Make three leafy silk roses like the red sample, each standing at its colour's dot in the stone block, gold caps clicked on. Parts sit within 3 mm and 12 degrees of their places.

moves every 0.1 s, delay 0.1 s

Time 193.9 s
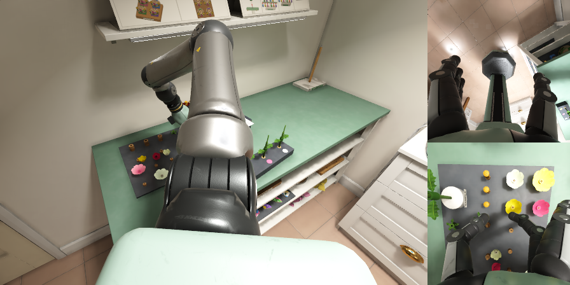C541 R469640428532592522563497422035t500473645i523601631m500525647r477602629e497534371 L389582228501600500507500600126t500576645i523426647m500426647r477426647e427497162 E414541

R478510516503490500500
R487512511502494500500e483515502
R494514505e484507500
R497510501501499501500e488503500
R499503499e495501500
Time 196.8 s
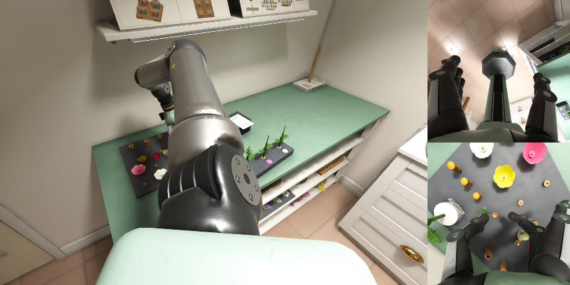C541 R461644425526596496490499401035t500473645i523601631m500525647r477602630e481543372 L389582228501600500507500600126t500576645i523426647m500426647r477426647e427497162 E414541

R501496507502536506500e498507501
R501498511503535506500
R500499512504535506500
R500500514504535505500
R500502514504533504500
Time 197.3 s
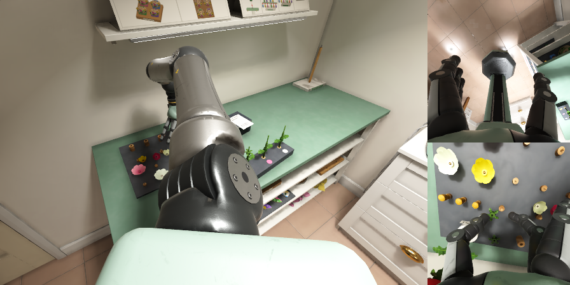C541 R460644430510599488429499429035t500473645i523601631m500525647r477602630e483547372 L389582228501600500507500600126t500576645i523426647m500426647r477426647e427497162 E414541

R501508510503522502500
R501512506502511501500
R500509503501504501500
hold
hold
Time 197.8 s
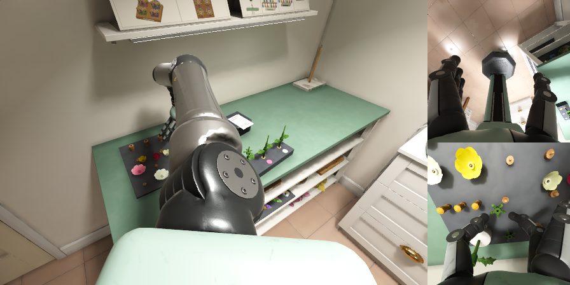C541 R460649435504599489412498453035t500473645i523601631m500525647r477602630e481552373 L389582228501600500507500600126t500576645i523426647m500426647r477426647e427497162 E414541

hold
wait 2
R501499498
hold
R501499497
hold
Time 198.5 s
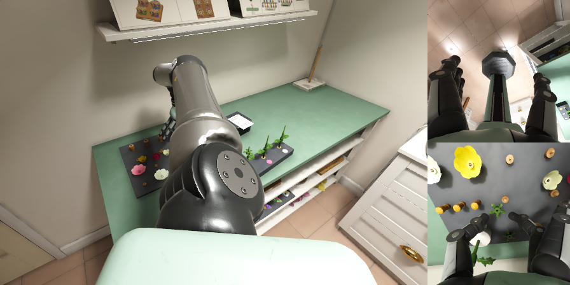C541 R459649435504599490412498453035t500473645i523601631m500525647r477602630e482552373 L389582228501600500507500600126t500576645i523426647m500426647r477426647e427497162 E414541

R501499498
hold
hold
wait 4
R503503499e500498501
R504508499501500500500
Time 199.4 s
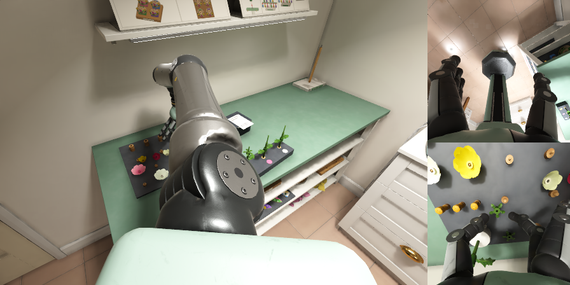C541 R459649435504599490412498453035t500473645i523601631m500525647r477602630e482552373 L389582228501600500507500600126t500576645i523426647m500426647r477426647e427497162 E414541

R504513499
R503515499
R502514498e498503500
R501512498e498501500
R501506498e499501501
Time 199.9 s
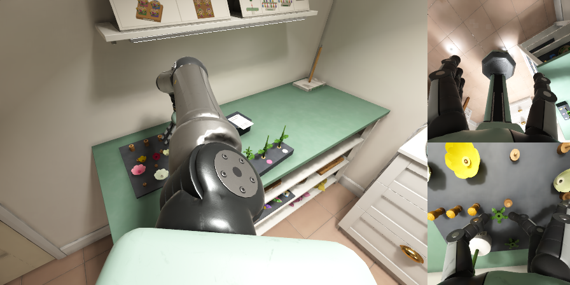C541 R461657435504599490412499453035t500473645i523601631m500525647r477602630e482554373 L389582228501600500507500600126t500576645i523426647m500426647r477426647e427497162 E414541

R501502498e498501500
R501500499
hold
hold
hold
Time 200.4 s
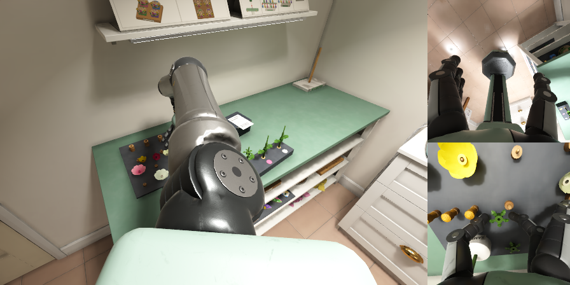C541 R460659436504599490412499453034t500473645i523601631m500525647r477602630e481554373 L389582228501600500507500600126t500576645i523426647m500426647r477426647e427497162 E414541

Rt500504500i500502498m500497500
Rt500505500m500495500
hold
Rt500505500m500495500
Rt500506500m500495500
Rm500495500
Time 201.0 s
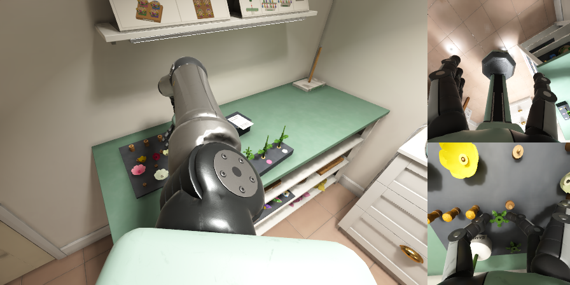C541 R461659436504599491412499453026t500476645i523600632m500520647r477602630e481554373 L389582228501600500507500600126t500576645i523426647m500426647r477426647e427497162 E414541

Rt500506499m500495500
R500499498t500507499m500495500
Rt500503499m500499499
Rt500505499i500501499m500495498r500499501
Ri500499501r500497503
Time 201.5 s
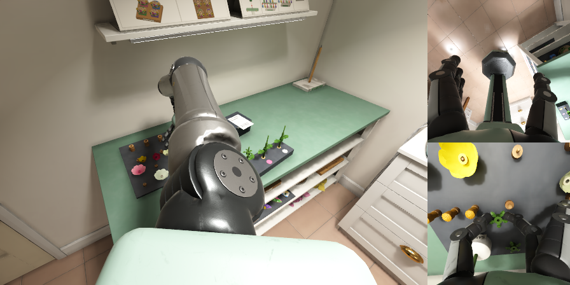C541 R460659436504599491412499453020t500478645i523600632m500516647r477602630e481554373 L389582228501600500507500600126t500576645i523426647m500426647r477426647e427497162 E414541

Ri500498502m500494498r500496504
Rr500496504
hold
Ri500498501r500498502
R501497498
R501492498
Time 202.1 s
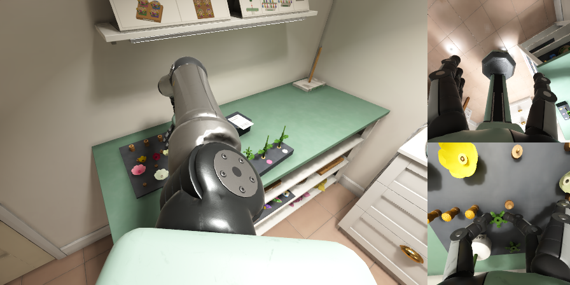C541 R460659436504599491412499453020t500478646i523597634m500516646r477597634e481554373 L389582228501600500507500600126t500576645i523426647m500426647r477426647e427497162 E414541

R503484497500498500500i500496503
R506475496500495500500
R509475494500491500500
R512481493500488500500
R513488492500486500500e514499501
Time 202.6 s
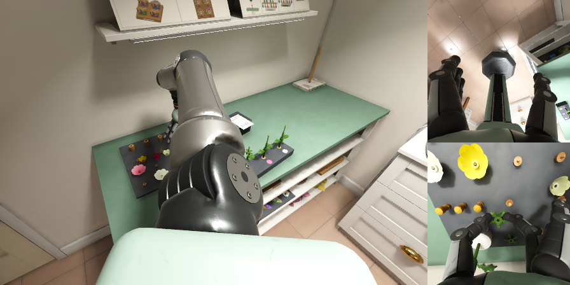C541 R462650435504599491416499446019t500479646i523592637m500516646r477595636e485549373 L389582228501600500507500600126t500576645i523426647m500426647r477426647e427497162 E414541

R513490492500486500500e515501501
R514490491500485499500e515494500
R514489490500483499500e516487499
R516489489500480500500e516478497
R518490489500477500500
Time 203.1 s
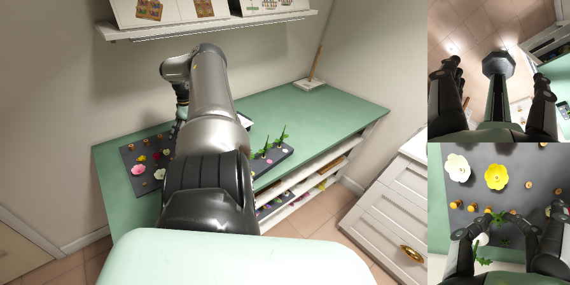C541 R468645432507599493435499424019t500479646i523592638m500516646r477595636e495545373 L389582228501600499507500600126t500576645i523426647m500426647r477426647e427497162 E414541

R522490488499473500500
R523489487499468500500
R524488487500464500500
R523488487500463500500
R524488487500463500500
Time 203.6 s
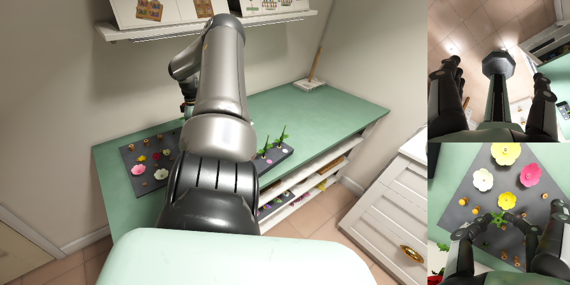C541 R479640426510599497484498401019t500479646i523592638m500516646r477595636e504529369 L389582228501600500507500600126t500576645i523426647m500426647r477426647e427497162 E414541

R523488488500463500500
R524487487500463500500
R525487486500462500500
R527486486500462500500
R530485485500463500500
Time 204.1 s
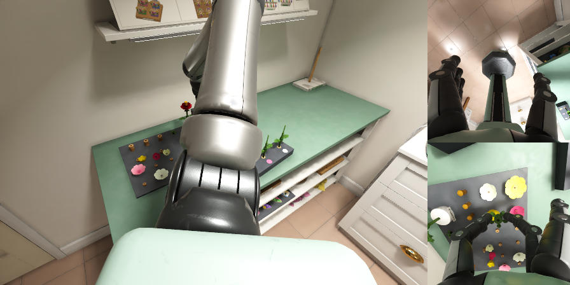C541 R491634420509599504551499414019t500479646i523592638m500516646r477595636e510513360 L389582228501600500507500600126t500576645i523426647m500426647r477426647e427497162 E414541

R536482482500467500500
R544479477500474500500
R550476474500484500500
R555474472500492500500
R547478477e502479477
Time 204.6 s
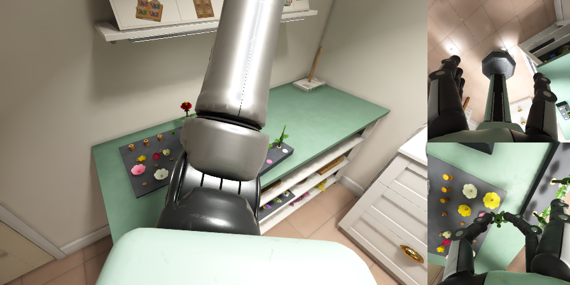C541 R509625411506599508587498451019t500479646i523592638m500516646r477595636e517498347 L389582228501600500507500600126t500576645i523426647m500426647r477426647e427497163 E414541

R531485485e465483492
R517491491e455491502
R512493493e473496501
R514493493e485498500
R516493492e487499501
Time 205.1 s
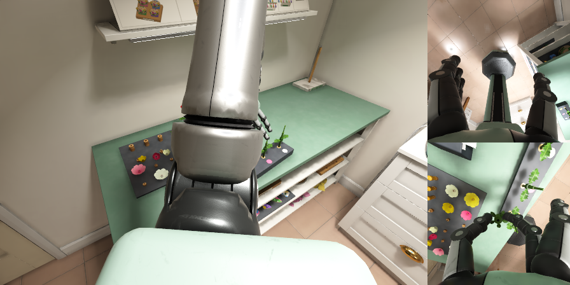C541 R528617402506599508589498454019t500479646i523592638m500516646r477595636e507490341 L388582228501600499507500600126t500576645i523426647m500426647r477426647e427497163 E414541

R516493491e487500501
R514493492e490500501
R517495491e492501503
R529500485e491506509
R536505482500499500500e491513515
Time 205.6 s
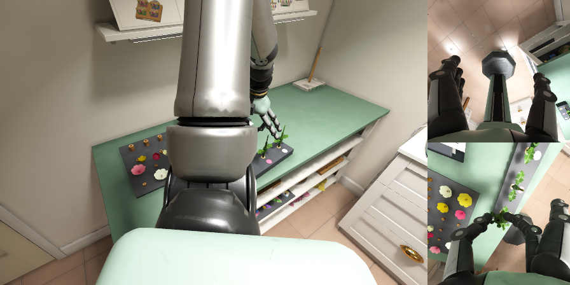C541 R536614398506599508589498454019t500479646i523592638m500516646r477595636e501490341 L388582228501600500507500600126t500576645i523426647m500426647r477426647e426497163 E414541

R529510485e493516518
R517511491e496514516
R508507496e498509510
R503502498
hold
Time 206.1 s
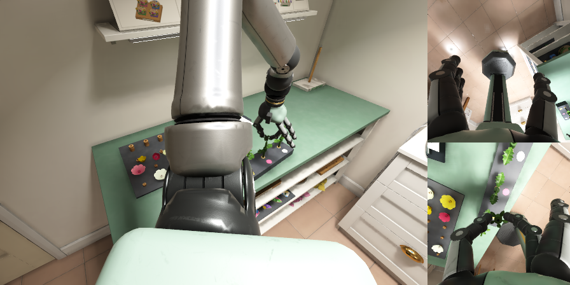C541 R547619392506600508589499455019t500479646i523592638m500516646r477595636e497497349 L388582228501600500507500600126t500576645i523426647m500426647r477426647e426497163 E414541

hold
hold
hold
hold
hold
R501500500
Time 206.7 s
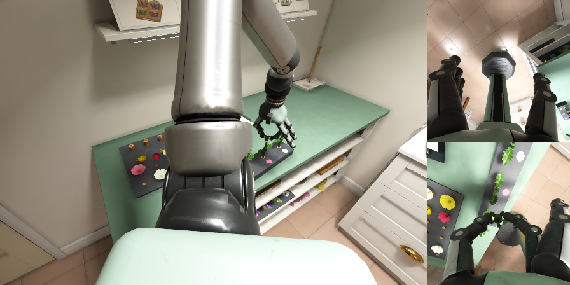C541 R548619392506600508589498454019t500479646i523592638m500516646r477595636e498497349 L388582228501600500507500600126t500576645i523426647m500426647r477426647e426497163 E414541

hold
hold
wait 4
R505500508
R509501518
R511501521500500501500
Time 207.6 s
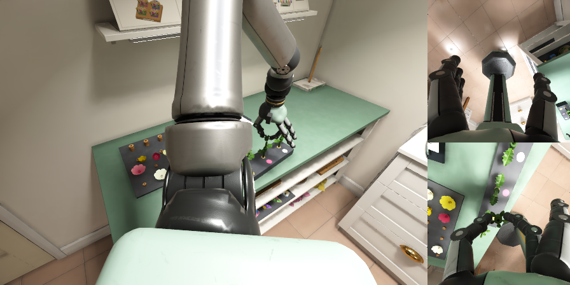C541 R548619394506599508589498454019t500479646i523592638m500516646r477595636e499497350 L388582228501600500507500600126t500576645i523426647m500426647r477426647e427497163 E414541

R510501518
R507500511
R503500505
hold
R501499499
